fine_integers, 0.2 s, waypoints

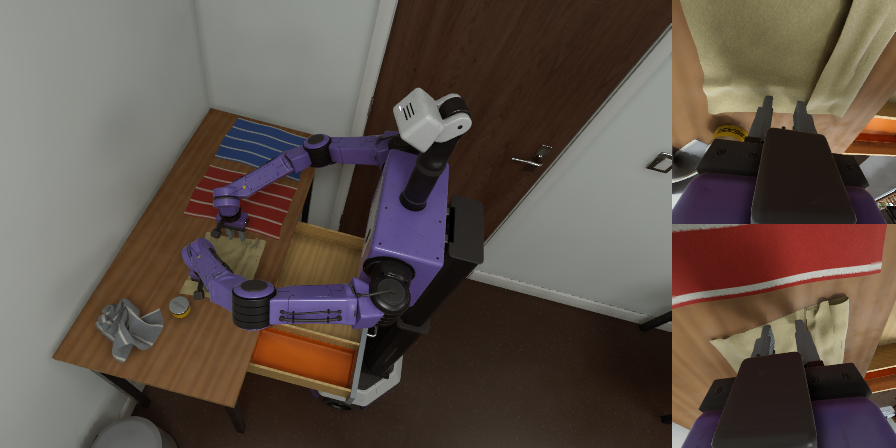R 548 -46 150, -10 0 -99, -99 0 10, 32. L 549 161 149, -9 0 -100, -100 1 9, 32. Base. Camera 215 655 1365, 1 -58 -82, -97 -21 14
54789,-4609,15013,21665,-21717,-1107,3206,54937,16071,14866,21693,-21815,-1051,3177,0,0,0

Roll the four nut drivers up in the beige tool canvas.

56314,-3346,16313,21954,-22014,-365,4306,56452,16623,16205,22283,-22225,52,4378,-22,-3,6
